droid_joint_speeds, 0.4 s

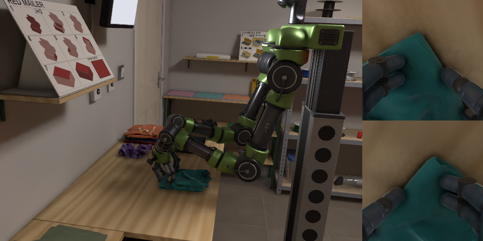R joints -24 15 93 15 -78 165, 530 18 27, -16 0 -99, -73 -67 12, 41, tips 0 -30 146, 12 28 147, -12 28 146. L joints -8 8 103 18 -83 158, 528 126 27, -15 0 -99, 82 -56 -12, 41, tips 0 30 145, 12 -28 146, -12 -28 147. Torso joints 572. Base. Camera 254 1455 678, 15 -95 -27, -98 -17 4

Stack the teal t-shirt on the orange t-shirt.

[0.00, -0.02, -0.03, 0.00, 0.04, -0.01, 0.67, 0.000, 0.000, 0.000, 0.000, 0.000, 0.000, 0.000, 0.000, 0.000, 0.00, -0.02, -0.03, 0.00, 0.04, -0.01, 0.67, 0.000, 0.000, 0.000, 0.000, 0.000, 0.000, 0.000, 0.000, 0.000, 0.000, 0.000, 0.000, 0.000]
